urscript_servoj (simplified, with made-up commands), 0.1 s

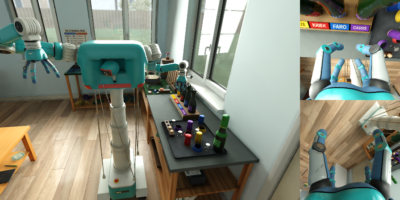R joints 82 81 -52 116 -68 105 148, 366 -317 548, 0 0 -100, 0 100 0, 126, tips 0 -73 123, 72 0 123, 0 72 123, -72 0 123. L joints -55 7 68 128 -124 107 -6, -105 551 253, -1 -1 -100, 66 75 -1, 45, tips 0 29 123, 29 0 123, 0 -30 123, -29 0 123. Torso joints 584. Base. Camera 1176 82 793, -89 14 -44, 14 99 2
right: servoj([1.4387, 1.4161, -0.8990, 2.0296, -1.1836, 1.8387, 2.5889])
right: rq_move(0)
right: set_thumb([0.000, -0.073, 0.123])
right: set_index([0.072, 0.000, 0.123])
right: set_middle([0.000, 0.072, 0.123])
right: set_ring([-0.072, 0.000, 0.123])
left: servoj([-0.9594, 0.1252, 1.1922, 2.2307, -2.1652, 1.8629, -0.1093])
left: rq_move(164)
left: set_thumb([0.000, 0.029, 0.123])
left: set_index([0.029, 0.000, 0.123])
left: set_middle([0.000, -0.030, 0.123])
left: set_ring([-0.029, 0.000, 0.123])
set_torso([0.584])
set_base([0.000, 0.000, 0.0000])

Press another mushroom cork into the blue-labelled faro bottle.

right: servoj([1.4399, 1.4157, -0.8988, 2.0286, -1.1827, 1.8397, 2.5891])
left: servoj([-0.8957, 0.0823, 1.0694, 2.3104, -2.2811, 1.8600, -0.0239])
left: rq_move(163)
left: set_index([0.030, 0.000, 0.123])
